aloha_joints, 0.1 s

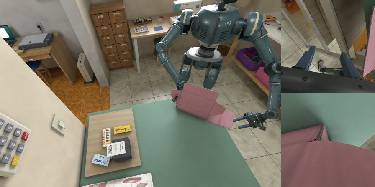R joints 78 23 -113 74 -92 61 -116, 491 -125 815, -4 1 -100, -17 -98 -1, 9. L joints 48 40 -82 36 139 -58 -48, 511 323 744, 18 -65 -74, -27 -75 60, 60. Torso joints 466. Base. Camera 1156 -134 1727, -57 -27 -78, -34 94 -8
[0.841, 0.706, -1.424, 0.630, 2.426, -1.013, -0.846, 0.54, 1.353, 0.396, -1.964, 1.298, -1.605, 1.072, -2.027, 0.08, 0.466, 0.000, 0.000, 0.000]

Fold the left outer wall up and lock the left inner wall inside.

[0.844, 0.746, -1.440, 0.806, 2.376, -0.906, -0.735, 0.54, 1.337, 0.393, -1.970, 1.290, -1.604, 1.064, -2.032, 0.00, 0.466, 0.000, 0.000, 0.000]
